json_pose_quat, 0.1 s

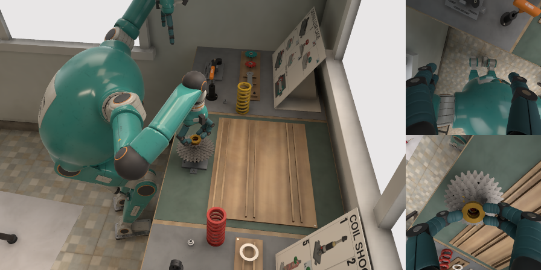R 319 -361 98, -1 -1 -100, 90 43 -1, 32, tips 0 -26 129, 12 23 131, -12 23 129. L 313 119 251, 0 0 -100, 0 -100 0, 126, tips 0 75 145, 12 -74 147, -12 -74 147. Base. Camera 158 -1207 958, 16 70 -70, 98 -22 0
{"right": {"position": [0.319, -0.361, 0.098], "rotation": [0.001, -0.533, -0.846, 0.007], "gripper": 0.032, "thumb": [0.000, -0.026, 0.129], "index": [0.012, 0.023, 0.131], "middle": [-0.012, 0.023, 0.129]}, "left": {"position": [0.313, 0.119, 0.251], "rotation": [0.001, 1.000, 0.001, 0.001], "gripper": 0.126, "thumb": [0.000, 0.075, 0.145], "index": [0.012, -0.074, 0.147], "middle": [-0.012, -0.074, 0.147]}, "base": [0.000, 0.000, 0.000]}

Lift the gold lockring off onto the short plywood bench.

{"right": {"position": [0.319, -0.361, 0.105], "rotation": [0.001, -0.533, -0.846, 0.005], "gripper": 0.017, "thumb": [0.000, -0.013, 0.124], "index": [0.012, 0.011, 0.125], "middle": [-0.012, 0.014, 0.125]}}
